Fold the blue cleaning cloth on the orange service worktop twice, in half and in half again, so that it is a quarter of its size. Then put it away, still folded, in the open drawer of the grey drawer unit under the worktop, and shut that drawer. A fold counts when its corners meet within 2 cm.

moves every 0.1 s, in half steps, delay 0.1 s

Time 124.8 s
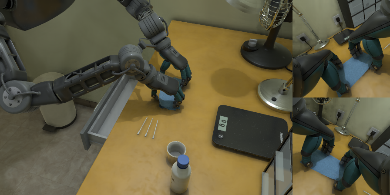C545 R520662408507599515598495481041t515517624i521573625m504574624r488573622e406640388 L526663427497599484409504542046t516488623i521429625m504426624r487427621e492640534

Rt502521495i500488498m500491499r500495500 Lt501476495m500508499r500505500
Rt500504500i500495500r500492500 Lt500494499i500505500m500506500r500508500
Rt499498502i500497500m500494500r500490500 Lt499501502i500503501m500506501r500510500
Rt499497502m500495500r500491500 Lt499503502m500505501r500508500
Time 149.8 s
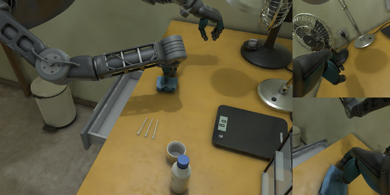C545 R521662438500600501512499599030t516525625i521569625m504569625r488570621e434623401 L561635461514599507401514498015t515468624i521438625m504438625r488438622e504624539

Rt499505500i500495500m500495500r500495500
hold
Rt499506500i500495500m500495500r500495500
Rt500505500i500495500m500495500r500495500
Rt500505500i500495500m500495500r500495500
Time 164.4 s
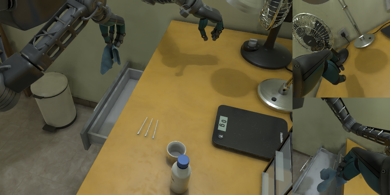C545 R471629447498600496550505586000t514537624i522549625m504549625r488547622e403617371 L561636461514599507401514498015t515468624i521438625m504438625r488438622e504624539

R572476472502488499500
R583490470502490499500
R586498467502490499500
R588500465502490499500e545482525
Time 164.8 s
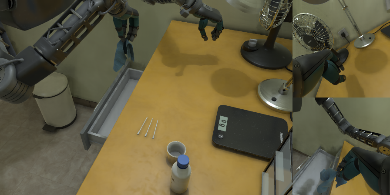C545 R487622441498600498542503591000t514537624i522549625m504549625r488547622e415613377 L561636461514599507401514498015t515468624i521438625m504438625r488438622e504624539

R588500465502490499500
R584498468501490496500
R574500472501490496500
R558500479500494498500
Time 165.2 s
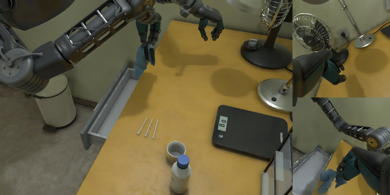C545 R503621435499600499536501593000t514537624i522549625m504549625r488547622e422610381 L561636461514599507401514498015t515468624i521438625m504438625r488438622e504624539

R539500484500496498500
R518500492
hold
R500500500
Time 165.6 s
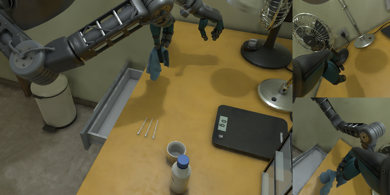C545 R512621432500600500532500595000t514537624i522549625m504549625r488547622e428607386 L561636461514599507401514498015t515468624i521438625m504438625r488438622e504624539

hold
hold
hold
hold
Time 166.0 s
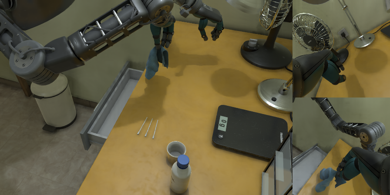C545 R512621432500600500532500595000t514537624i522549625m504549625r488547622e428607386 L561636461514599507401514498015t515468624i521438625m504438625r488438622e504624539

hold
hold
hold
hold
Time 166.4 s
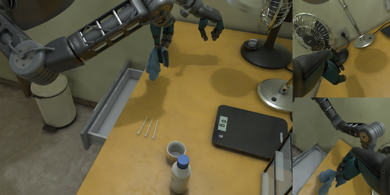C545 R512621432500600500532500595000t514537624i522549625m504549625r488547622e428607386 L561636461514599507401514498015t515468624i521438625m504438625r488438622e504624539

hold
hold
hold
hold
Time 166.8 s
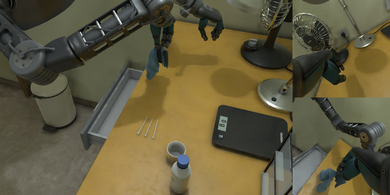C545 R512621432500600500532500595000t514537624i522549625m504549625r488547622e428607386 L561636461514599507401514498015t515468624i521438625m504438625r488438622e504624539

hold
hold
hold
hold
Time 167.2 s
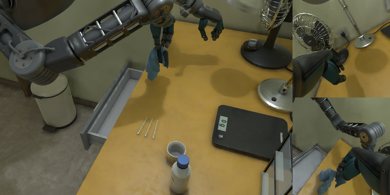C545 R512621432500600500532500595000t514537624i522549625m504549625r488547622e428607386 L561636461514599507401514498015t515468624i521438625m504438625r488438622e504624539

hold
hold
hold
hold
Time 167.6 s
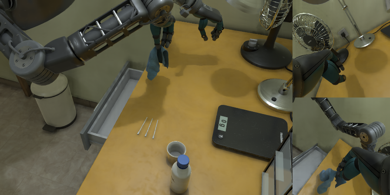C545 R512621432500600500532500595000t514537624i522549625m504549625r488547622e428607386 L561636461514599507401514498015t515468624i521438625m504438625r488438622e504624539

hold
hold
hold
hold
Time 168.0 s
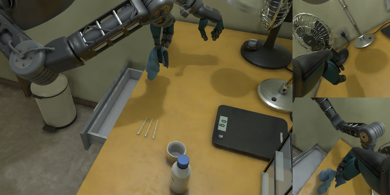C545 R512621432500600500532500595000t514537624i522549625m504549625r488547622e428607386 L561636461514599507401514498015t515468624i521438625m504438625r488438622e504624539

hold
hold
hold
hold
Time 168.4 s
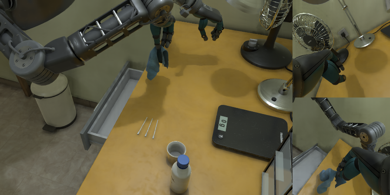C545 R512621432500600500532500595000t514537624i522549625m504549625r488547622e428607386 L561636461514599507401514498015t515468624i521438625m504438625r488438622e504624539

hold
hold
hold
hold
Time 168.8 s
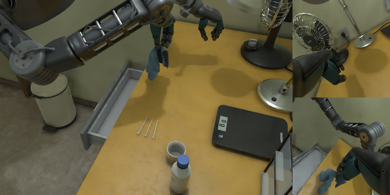C545 R512621432500600500532500595000t514537624i522549625m504549625r488547622e428607386 L561636461514599507401514498015t515468624i521438625m504438625r488438622e504624539

hold
hold
hold
hold
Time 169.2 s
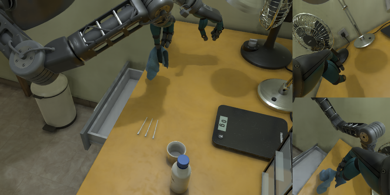C545 R512621432500600500532500595000t514537624i522549625m504549625r488547622e428607386 L561636461514599507401514498015t515468624i521438625m504438625r488438622e504624539

hold
hold
hold
hold
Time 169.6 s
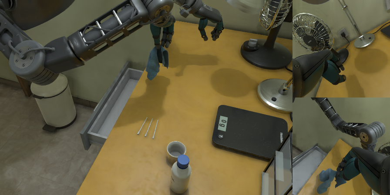C545 R512621432500600500532500595000t514537624i522549625m504549625r488547622e428607386 L561636461514599507401514498015t515468624i521438625m504438625r488438622e504624539

hold
hold
R501506496
R504514491
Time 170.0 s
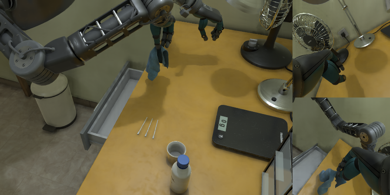C545 R512621432500600500532500595000t514537624i522549625m504549625r488547622e428607386 L561636461514599507401514498015t515468624i521438625m504438625r488438622e504624539

R508526481
R513534478
R520538476
R527538480
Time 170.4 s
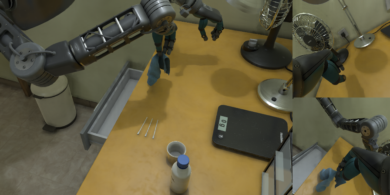C545 R514628428500600500532500595000t514537624i522549625m504549625r488547622e428609386 L561636461514599507401514498015t515468624i521438625m504438625r488438622e504624539

R535536482
R539532484
R539530484
R539530484
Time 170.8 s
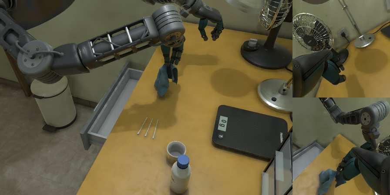C545 R521634424500600500532500595000t514537624i522549625m504549625r488547622e431610389 L561636461514599507401514498015t515468624i521438625m504438625r488438622e504624539

R541530485
R540528487
R536526488
R532524487
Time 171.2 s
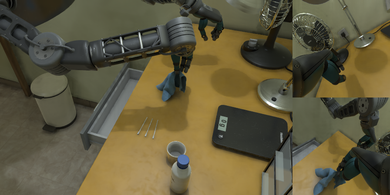C545 R529640421500600500532500595000t514537624i522549625m504549625r488547622e437608396 L561636461514599507401514498015t515468624i521438625m504438625r488438622e504624539

R525518489
R518512494
hold
hold
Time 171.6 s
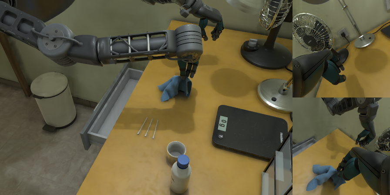C545 R534644420500600500532500595000t514537624i522549625m504549625r488547622e441605403 L561636461514599507401514498015t515468624i521438625m504438625r488438622e504624539

hold
hold
hold
hold
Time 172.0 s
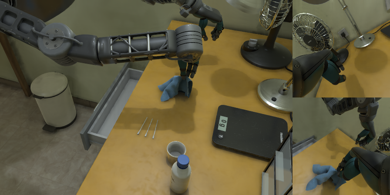C545 R534644420500600500532500595000t514537624i522549625m504549625r488547622e441604403 L561636461514599507401514498015t515468624i521438625m504438625r488438622e504624539

hold
hold
hold
R501504502500502500500
R503510503500504500500
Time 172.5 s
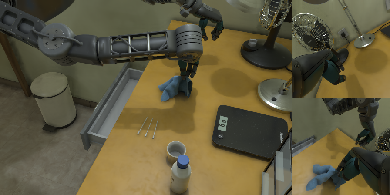C545 R534644420500600500532500595000t514537624i522549625m504549625r488547622e441604403 L561636461514599507401514498015t515468624i521438625m504438625r488438622e504624539

R505518505500508500500
R506522508500508500500
R504520507500508500500
R503514505
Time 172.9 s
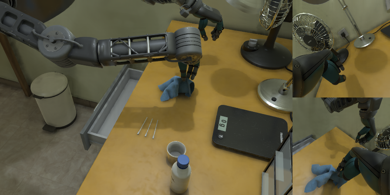C545 R535647421500600500537500593000t514537624i522549625m504549625r488547622e441606403 L561636461514599507401514498015t515468624i521438625m504438625r488438622e504624539

R501508502
R502502500500502500500
hold
R500500500500500500500
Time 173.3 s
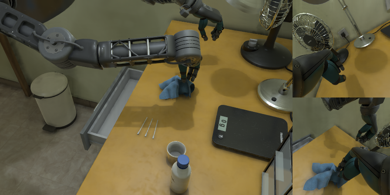C545 R535649421500600500539500592000t514537624i522549625m504549625r488547622e441608403 L561636461514599507401514498015t515468624i521438625m504438625r488438622e504624539

Lt500503500i500498500m500498500r500497500
Rt501507498i499497499m500501500r500504500 Lt500512500i500488500m500489500r500488500
Rt501496500i499511502m500512501r499514501 Li500489500m500489500r500490500
Rt501486500i500520501m500521501r499522501 Lr500492500
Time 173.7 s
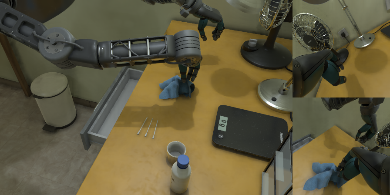C545 R535649421500600500539500592000t514537624i522551626m504552625r487552622e441608403 L561636461514599507401514498033t515477624i521429626m504429625r488429622e504624539

Rt501483501i499523500m500516501r500522500
Ri500515499m500513499
Ri500507499m500506499
Rt500498500
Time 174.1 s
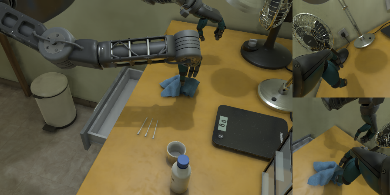C545 R535649421500600500539500592035t515521625i521572626m504571625r487573622e441608403 L561636461514599507401514498038t515480624i521427626m504427625r488426622e504624539

Ri500501500
hold
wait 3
R500494498500502500500 L497500497
R499488498500504500500 L492502492500502502500
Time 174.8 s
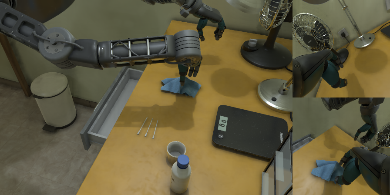C545 R535649421500600500539500592038t515520625i521573625m504573625r487574622e441608403 L561636461514599507401514498038t515480624i521427626m504427625r488426622e504624539

R497478495500510500500 L486502482497504503500
R494470492500514500500e487494470 L479504477495504505500
R489468487502520500500 L472504471492504506500
R483474484503524503500 L467504467492504508500
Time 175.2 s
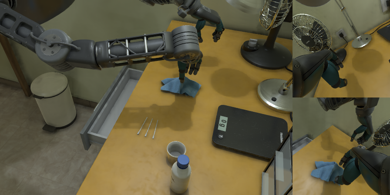C545 R535645421500600500545500589038t515520625i521573625m504573625r487574622e439607400 L558636458512599505401512499038t515480624i521427626m504427625r488426622e503624537

R477490476503528503500 L457506465492504506500e493506484
R472500473503532503500 L448510467492504506500e493510486
R466506469505534505500 L436514466492504506500
R464506469507534506500 L426516466492504506500
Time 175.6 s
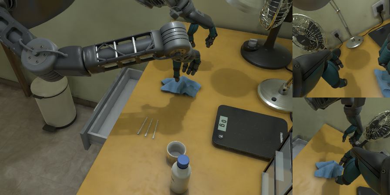C545 R530642416499600502561499579038t515520625i521573625m504573625r487574622e431610390 L549637451507600499400507502038t515480624i521427626m504427625r488426622e502626534

R467506467507534504500 L420514467493504504500
R469506468505534503500 L418516466493504504500
R466506469505534505500 L418516466493504504500
R466506469505534505500 L420516467493504504500e485514484
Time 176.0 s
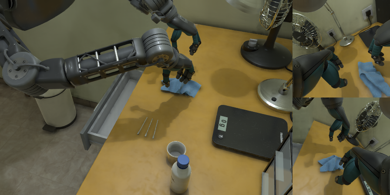C545 R522643409496600508581498559038t515520625i521573625m504573625r487574622e418615380 L531641443503600492400503505038t515480624i521427626m504427625r488426622e497633530

R469506468505534505500 L423514469493504504500e496500491
R472506471505532503500 L427514470493504504500e500494492
R476506478503526503500 L440510476495504505500e504490493
R483504484501518502500 L457506482e504492493
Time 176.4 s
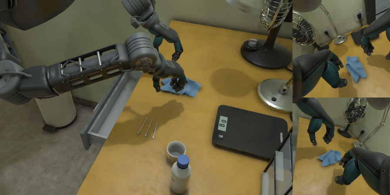C545 R517644404496599512591499540038t515520625i521573625m504573625r487574622e411616375 L517643437501599488400501507038t515480624i521427626m504427625r488426622e496633529

R492502492 L480504491498502501500e501496496
R499500498502502500500
hold
R500500500500500500500
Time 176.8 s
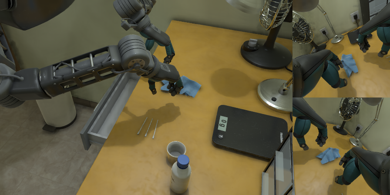C545 R514644401496599513594500533038t515520625i521573625m504573625r487574622e407617374 L511644434499599486400500509038t515480624i521427626m504427625r488426622e496632528

R500500500t500504500i500497500m500498500r500497500 Lt500497500i500503500m500503500r500503500
R500500502498496500500t500506499m500499500r500496500 L505498503502500500500t501495500m500502500r500504500
R501500506498490500500t500502500i500499500r500498500 L512494509502498499500t500499500i500502500r500502500
R503500513496480499500t500507499i500496500m500498500r500498500 L527490517505498497500t500494499i500504499m500502499r500502500
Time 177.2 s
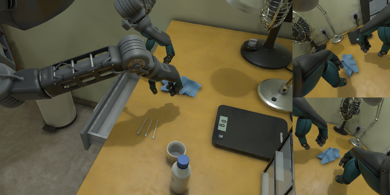C545 R514645402495599512593500536032t515524624i521571625m504572625r487571622e408617374 L512644435499599487400500508032t515477624i521430625m504429625r488429622e497632528

R506502520495470497500t499500500i500499500m500499500 L542486524507498496500t500500501i500501500m500501500
R504502526495464497500t500504499i500497499m500499500 L552482531510496494500t500495499i500504499m500502499
R503504530495462497500t500497500i500501500m500499500 L556480532510496492500t500501500i500499500m500501500
R502506533497460497500i500501500 L561482531508494492500t500501500
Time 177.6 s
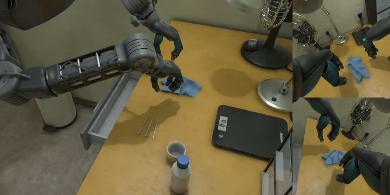C545 R515645406495600508584500554027t515527624i521568625m504571625r487570622e411617376 L520641440503600492400503506027t515474624i521433625m504430625r488430622e499629530

R501508537497458497500 L568486533510494494500
R501508539497458495500 L575488532510494492500
R501508541497458495500 L578490529510492492500
R501508541499458498500 L578492529510492492500e516472512
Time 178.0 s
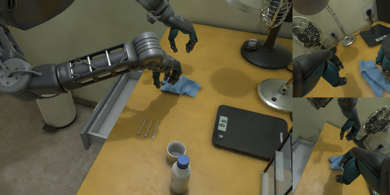C545 R515646413497600504565499576030t515524624i521570625m504570625r487570622e416617380 L535638447508600499400508502030t515476624i521431625m504431625r488430622e502625534

R501508539499458498500 L574492528510494492500e516472512
R501508539499458498500e530490521 L562494523508494492500
R501512539497460497500e529492523 L542496514505496495500
R502518535499464496500 L521498507
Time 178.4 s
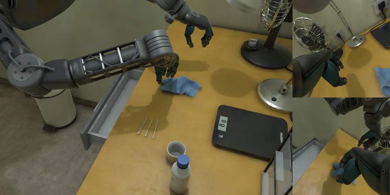C545 R516648422498600502539499592030t515524624i521570625m504570625r487570622e423617384 L549637452513599506401513498030t515476624i521431625m504431625r488430622e505620536

R502522533501468496500
R502522525500474498500
R502516517499482498500
R500508508498490500500
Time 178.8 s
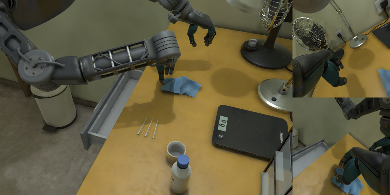C545 R516653428500600501518499598030t515524624i521570625m504570625r487570622e428617390 L551637453513599507401514498030t515476624i521431625m504431625r488430622e505619536

R499504504500496500500
hold
hold
R501512496
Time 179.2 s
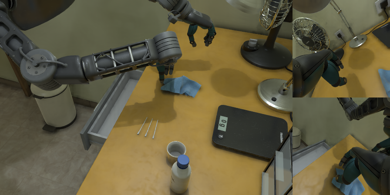C545 R516653429500600501515499599030t515524624i521570625m504570625r487570622e429618391 L551637453513599507401514498030t515476624i521431625m504431625r488430622e505619536

R503526495
R501538494
R501540496
R501534496
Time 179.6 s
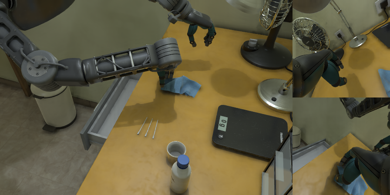C545 R517659428500600501515499599030t515524624i521570625m504570625r487570622e429619392 L551637453513599507401514498030t515476624i521431625m504431625r488430622e505619536

R502522499
Rt500502500i500499500r500495500
Rt501507499i500496499m500499500
Rt501508498m500499500
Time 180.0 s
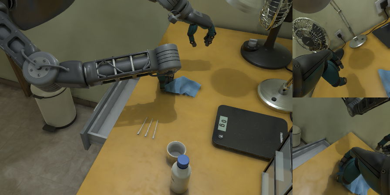C545 R517662427500600501515499599029t515525624i521569625m504569624r487567622e429621392 L551637453513599507401514498030t515476624i521431625m504431625r488430622e505619536

Rt500506499i500496499m500498500
R498504500t500501500i500499500r500499500
Rt499494502i500505502m500505502r500505501
Rt499477504i500521504m500520503r500517503
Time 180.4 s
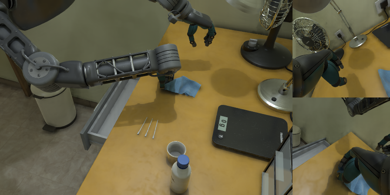C545 R517662427501600501515499599021t516530623i521566625m504567624r487565622e429621392 L551637453513599507401514498030t515476624i521431625m504431625r488430622e505619536

Rt499463501i500533501m500532502r500534501 L500500500
Rt500467499i500533498m500528501r501527500
Rt501472495i500523495m500526498r501517498
Rt501482495i500508498m501519497r500511497
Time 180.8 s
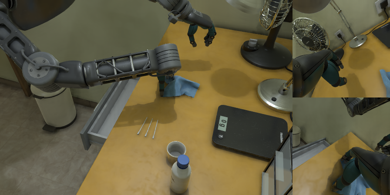C545 R517662427501600501515499599089t515495625i521601626m504597626r488596624e429621392 L551637453513599507401514498030t515476624i521431625m504431625r488430622e505619536

Rt500494498m501514497
Rt500503501
Rt500506502i500499500m500501500r500501500
Ri500499500m500498500
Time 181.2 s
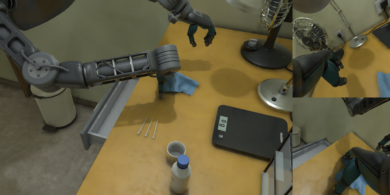C545 R517663427500600501515499599096t515488623i521605625m505613623r488605621e428621392 L551637453513599507401514498030t515476624i521431625m504431625r488430622e505619536

Rm500496501
Rm500495501
Rm499495501
Rm499495501
